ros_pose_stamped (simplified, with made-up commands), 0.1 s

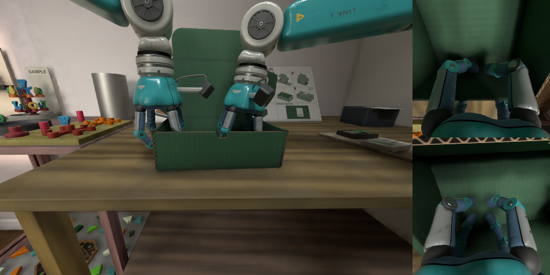R 463 -64 18, -2 16 -99, 69 71 11, 27, tips 0 -21 123, 20 0 123, 0 20 124, -20 0 123. L 433 85 27, 1 0 -100, -67 -74 -1, 12, tips 0 14 117, 15 0 118, 0 -12 117, -11 0 116. Base. Head 0 17. Camera 172 0 125, 95 0 -30, 0 -100 0
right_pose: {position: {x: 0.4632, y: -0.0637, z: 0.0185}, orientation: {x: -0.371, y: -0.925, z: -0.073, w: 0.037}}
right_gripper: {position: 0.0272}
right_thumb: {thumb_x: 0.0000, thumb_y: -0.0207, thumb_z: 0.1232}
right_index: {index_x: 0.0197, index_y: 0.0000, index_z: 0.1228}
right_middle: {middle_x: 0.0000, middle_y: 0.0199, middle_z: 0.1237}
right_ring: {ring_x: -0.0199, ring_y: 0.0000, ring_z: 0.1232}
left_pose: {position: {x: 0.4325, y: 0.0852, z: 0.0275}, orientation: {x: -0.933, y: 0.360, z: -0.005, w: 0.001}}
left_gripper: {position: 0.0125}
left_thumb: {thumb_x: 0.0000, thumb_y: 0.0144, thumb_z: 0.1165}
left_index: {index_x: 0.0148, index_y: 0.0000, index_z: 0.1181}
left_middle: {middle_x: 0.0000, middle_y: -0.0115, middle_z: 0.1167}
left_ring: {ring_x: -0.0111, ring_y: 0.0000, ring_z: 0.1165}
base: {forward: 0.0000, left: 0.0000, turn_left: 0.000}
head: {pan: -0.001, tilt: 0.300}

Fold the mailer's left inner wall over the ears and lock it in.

right_pose: {position: {x: 0.4625, y: -0.0639, z: 0.0154}, orientation: {x: -0.371, y: -0.925, z: -0.073, w: 0.038}}
right_thumb: {thumb_x: 0.0000, thumb_y: -0.0212, thumb_z: 0.1240}
right_index: {index_x: 0.0203, index_y: 0.0000, index_z: 0.1231}
right_middle: {middle_x: 0.0000, middle_y: 0.0204, middle_z: 0.1232}
right_ring: {ring_x: -0.0225, ring_y: 0.0000, ring_z: 0.1247}
left_pose: {position: {x: 0.4323, y: 0.0849, z: 0.0283}, orientation: {x: -0.934, y: 0.357, z: -0.005, w: 0.000}}
left_gripper: {position: 0.0000}
left_thumb: {thumb_x: 0.0000, thumb_y: 0.0018, thumb_z: 0.1085}
left_index: {index_x: -0.0114, index_y: 0.0000, index_z: 0.0979}
left_middle: {middle_x: 0.0000, middle_y: 0.0111, middle_z: 0.0980}
left_ring: {ring_x: 0.0106, ring_y: 0.0000, ring_z: 0.0987}
base: {forward: 0.0276, left: -0.0001, turn_left: 0.002}
